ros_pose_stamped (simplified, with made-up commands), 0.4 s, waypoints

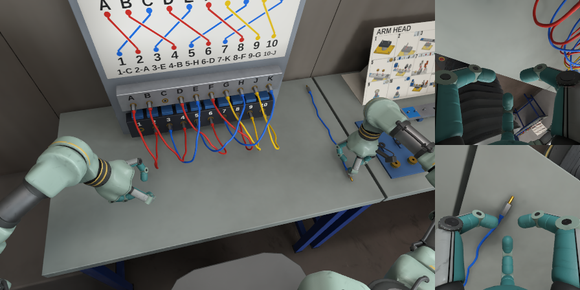R 447 -499 898, -14 1 -99, 8 100 0, 34, tips 0 -24 133, 22 13 133, -22 12 133. L 436 171 1032, 7 -45 -89, 92 -31 23, 42, tips 0 29 133, 25 -14 133, -25 -14 132. Base. Camera 94 76 1698, 55 -16 -82, -23 -97 3
right_pose: {position: {x: 0.4473, y: -0.4992, z: 0.8975}, orientation: {x: -0.038, y: -0.997, z: -0.001, w: 0.071}}
right_gripper: {position: 0.0340}
right_thumb: {thumb_x: 0.0000, thumb_y: -0.0243, thumb_z: 0.1325}
right_index: {index_x: 0.0224, index_y: 0.0129, index_z: 0.1327}
right_middle: {middle_x: -0.0215, middle_y: 0.0125, middle_z: 0.1328}
left_pose: {position: {x: 0.4363, y: 0.1709, z: 1.0323}, orientation: {x: 0.803, y: 0.548, z: -0.099, w: 0.211}}
left_gripper: {position: 0.0416}
left_thumb: {thumb_x: 0.0000, thumb_y: 0.0291, thumb_z: 0.1328}
left_index: {index_x: 0.0248, index_y: -0.0140, index_z: 0.1326}
left_middle: {middle_x: -0.0252, middle_y: -0.0139, middle_z: 0.1321}
base: {forward: 0.0000, left: 0.0000, turn_left: 0.000}

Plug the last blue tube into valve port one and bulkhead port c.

right_pose: {position: {x: 0.4364, y: -0.5012, z: 0.8544}, orientation: {x: -0.038, y: -0.997, z: -0.001, w: 0.070}}
right_gripper: {position: 0.0281}
right_thumb: {thumb_x: 0.0000, thumb_y: -0.0239, thumb_z: 0.1323}
right_index: {index_x: 0.0186, index_y: 0.0109, index_z: 0.1314}
right_middle: {middle_x: -0.0171, middle_y: 0.0097, middle_z: 0.1315}
left_pose: {position: {x: 0.4363, y: 0.1707, z: 1.0323}, orientation: {x: 0.803, y: 0.548, z: -0.100, w: 0.211}}
left_gripper: {position: 0.0417}
left_thumb: {thumb_x: 0.0000, thumb_y: 0.0286, thumb_z: 0.1325}
left_index: {index_x: 0.0248, index_y: -0.0137, index_z: 0.1320}
left_middle: {middle_x: -0.0251, middle_y: -0.0136, middle_z: 0.1321}
base: {forward: 0.0001, left: 0.0000, turn_left: 0.000}
